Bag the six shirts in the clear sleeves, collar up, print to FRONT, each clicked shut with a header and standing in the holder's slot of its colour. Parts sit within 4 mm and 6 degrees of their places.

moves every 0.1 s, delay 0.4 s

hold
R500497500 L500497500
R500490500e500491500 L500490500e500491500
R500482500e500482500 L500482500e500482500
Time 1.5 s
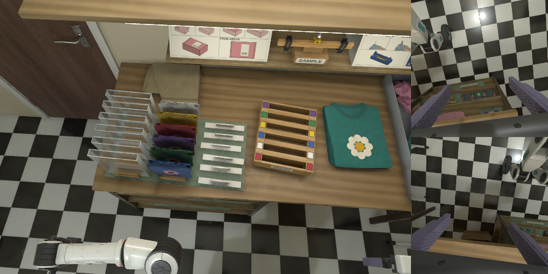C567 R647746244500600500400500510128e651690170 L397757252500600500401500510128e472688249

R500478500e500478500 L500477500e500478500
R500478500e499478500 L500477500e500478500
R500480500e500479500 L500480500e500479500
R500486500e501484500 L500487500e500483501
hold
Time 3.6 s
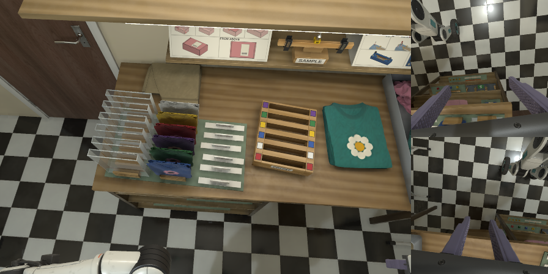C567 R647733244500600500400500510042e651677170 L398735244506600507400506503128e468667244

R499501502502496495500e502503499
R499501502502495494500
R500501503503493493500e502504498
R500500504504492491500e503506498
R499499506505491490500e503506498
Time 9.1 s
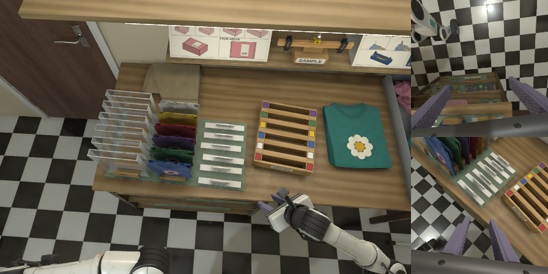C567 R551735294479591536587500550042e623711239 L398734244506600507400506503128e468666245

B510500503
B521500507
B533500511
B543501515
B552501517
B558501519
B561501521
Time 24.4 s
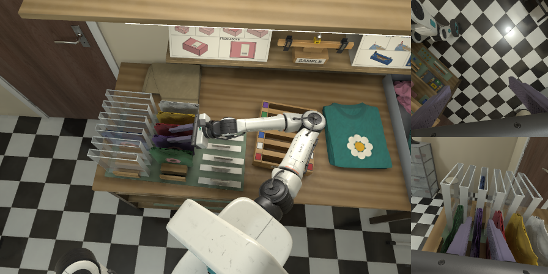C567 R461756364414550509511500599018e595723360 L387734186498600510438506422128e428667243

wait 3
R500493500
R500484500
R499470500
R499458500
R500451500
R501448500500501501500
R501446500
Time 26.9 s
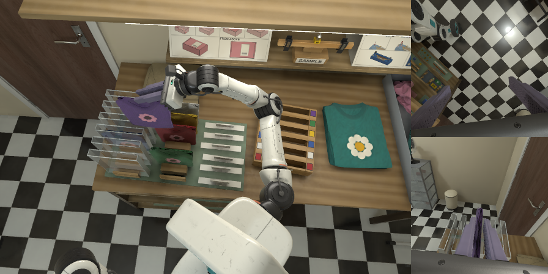C567 R434692374414550509511500599018e547709371 L387734186498600509438506422128e428666243

R469500512
R481500508
R492500504
hold
hold
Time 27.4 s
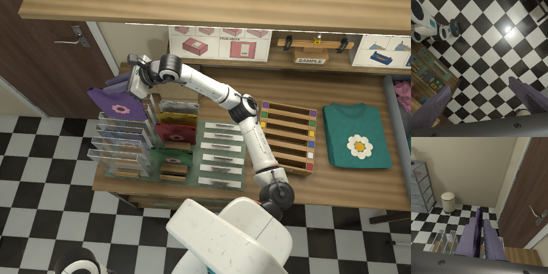C567 R412692382414550509511501599018e527704365 L386734186498600509438506422128e428666243

hold
R501502501
R501505501500499500500
R501511500
R500518500
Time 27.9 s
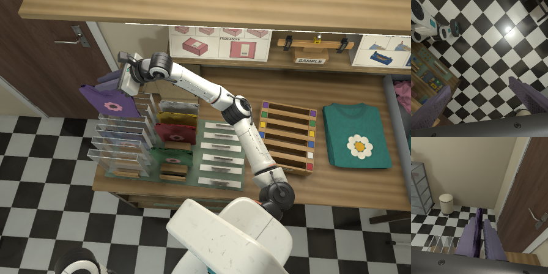C567 R409692383414550510511500599018e525704365 L387734186498600510438506422128e428666243

R500530500
R500542500
R500550500
R500553500500500499500
R500554500
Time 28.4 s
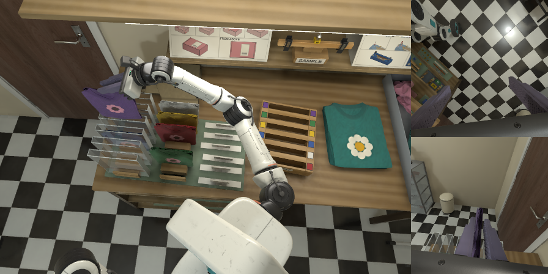C567 R409701384414550509511500599018e528710366 L387734186498600510438506422128e428666243

R500554500
R501552500e513524500
R501548499e511519500
R500536500
R500523500
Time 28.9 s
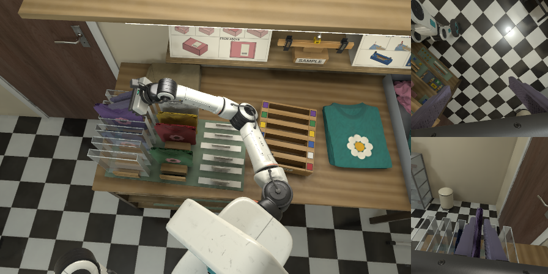C567 R409733384414550510511500599018e535726368 L387734186498600510438506422128e428666243

R500511500
R500504500500500500513
hold
hold
hold
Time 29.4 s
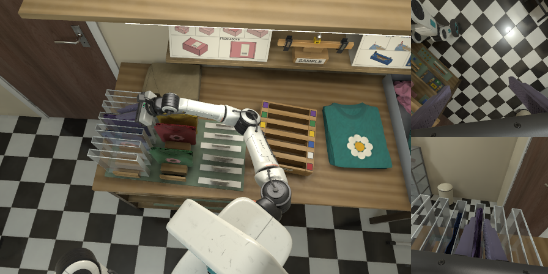C567 R409748384414550509511500599018e539733368 L387734186498600510438506422128e428667243

hold
hold
R505496499
R512491499
R524488498500500496500
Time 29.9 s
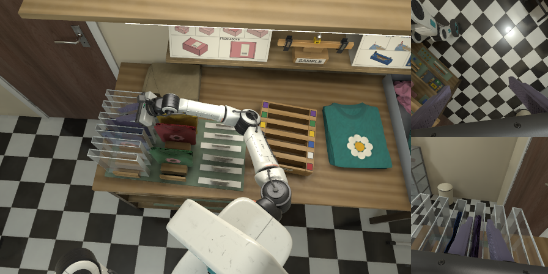C567 R409748384414550509511500599031e539733367 L387734186498600510438506422128e428667243

R535487496499500492511
R544490495498500488500
R550495495498500485500
R550498495498500484500
R544499495498499485500
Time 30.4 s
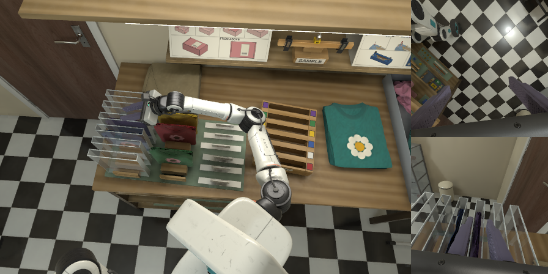C567 R419743382417555509511500599031e546730369 L387734186498600510438506422128e428667243

R532499496499499488500
R520499497499500492500
R509500498
hold
hold
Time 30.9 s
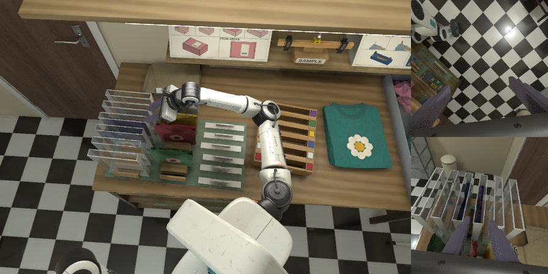C567 R443741380434574508511499599042e556722371 L387734186498600510438506422128e428667243

hold
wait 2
R506504500
R513508499
R524514498
R533520497
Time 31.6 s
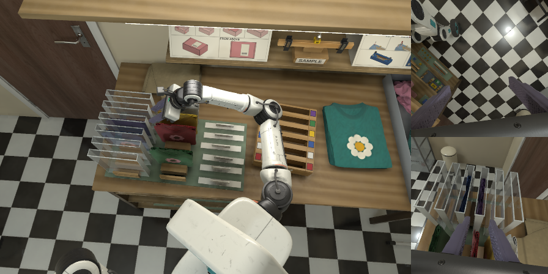C567 R445741379436577507511500599042e556721371 L387734186498600510438506422128e428667243

R533524497
R527525497
R517521498500499499500
R509515499
R504508499
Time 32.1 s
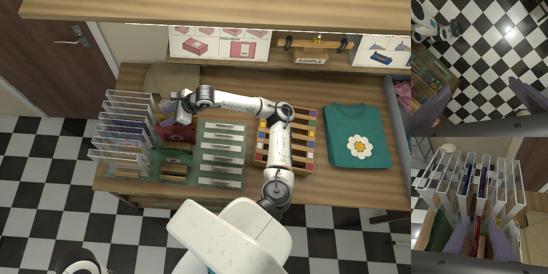C567 R458750378436576507511500599042e572724369 L387734186498600510438506422128e428667243

R501503500
hold
R499500500500500500460
R500500500500500500460
R500500500500500500460
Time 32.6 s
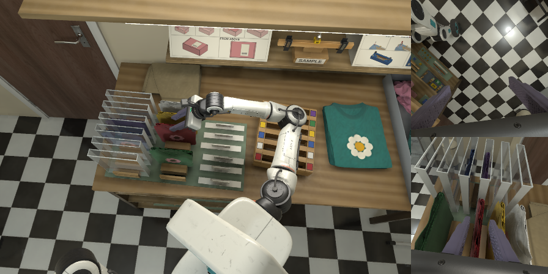C567 R464757377436577507510500599042e579725367 L387734186498600510438506422128e428667243

hold
R500500500500500500469
hold
hold
hold
hold
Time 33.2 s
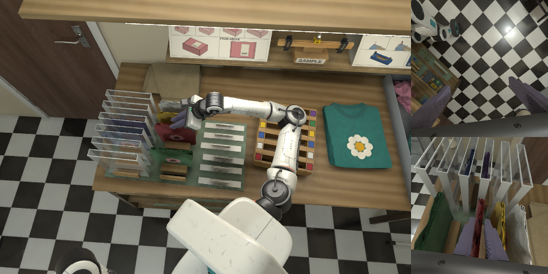C567 R464757377436577507510500599018e579725367 L387734186498600510438506422128e428667243

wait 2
R500493500
R500484500
R500470500499501500500
R500458500
R500450499e486484505
R500447499
R501446500
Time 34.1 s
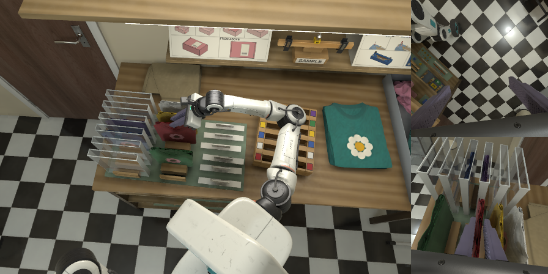C567 R464747378437577507511500599018e577723367 L387734186498600510438506422128e428667243

R502447500
R502447500
R501447500
R500448499
R497451498
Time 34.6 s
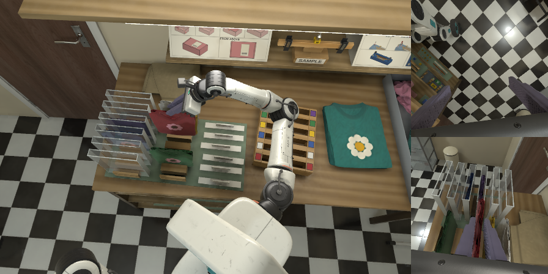C567 R464718377437577506511501599018e567714370 L387734186498600510438506422128e428667243

R486463491
R473477484
R463490478
R457498474
R454500473
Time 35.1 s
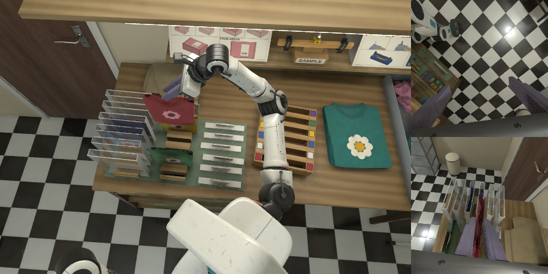C567 R462694375437577506511501599018e553700370 L387734186498600509438506422128e428667243

R454500473
R455501472
R455501472
R455500472
R455500473
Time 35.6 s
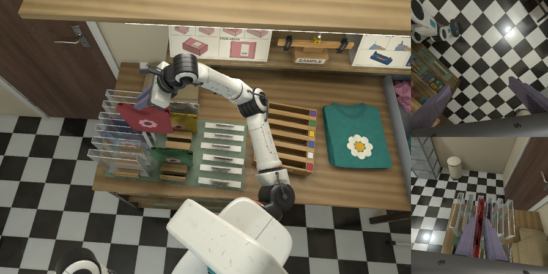C567 R436692360437577507511501599018e533693365 L387734186498600509438506422128e428667243

R457500474
R462500477
R473499484
R484499490
R493500496
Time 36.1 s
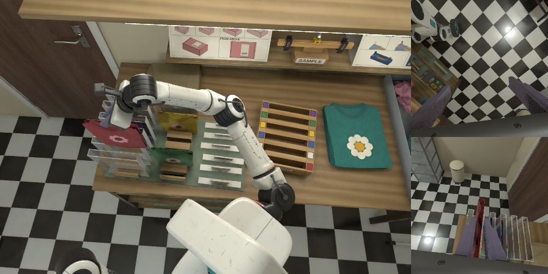C567 R411693345437577506511501599018e513688353 L386734186498600509438506422128e428667243

hold
R500500500
hold
hold
R500502500
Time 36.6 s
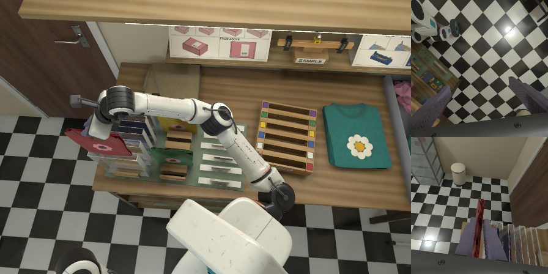C567 R405693342436577507511501599018e507686347 L387734186498600510438506422128e428667243

R500506500501500501500
R500511500
R500518500
R500530500
R500541500
R501549501
R500553500
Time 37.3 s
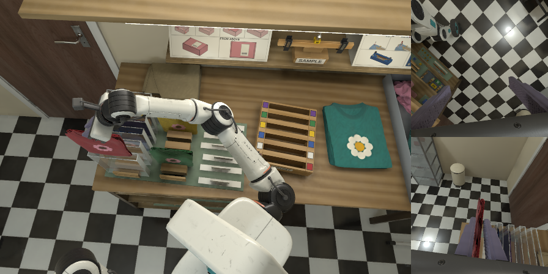C567 R405697342436576508511500599018e508690350 L387734186498600510438506422128e428667243

R500554500
R500554500
R500552500
R501548500
R501536499
